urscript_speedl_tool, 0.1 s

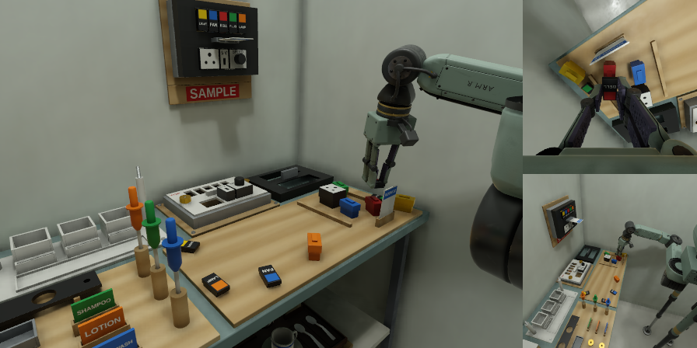R 262 242 683, -4 98 20, -99 0 -17, 23. Base. Camera 343, 0 32 95, 100 1 0

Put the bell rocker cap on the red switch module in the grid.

speedl(in_tool([0.007, 0.000, 0.046, 0.00, 0.00, 0.00]), a=5)
rq_move(223)
set_base([0.000, 0.000, 0.00])
